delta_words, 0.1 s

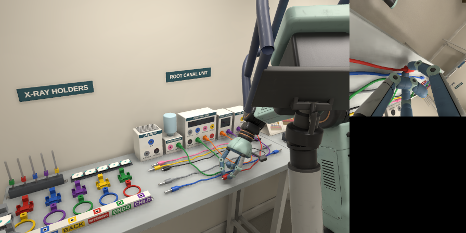R 192 524 742, -47 80 -38, -63 -60 -49, 19, tips 0 28 102, 12 1 145, -13 1 145. Base. Camera 553, -1 36 93, 100 2 0

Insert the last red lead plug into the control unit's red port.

R right 4 up 26 away 18 cw 6 close 15t500500500i482496490m518497492 B500500500
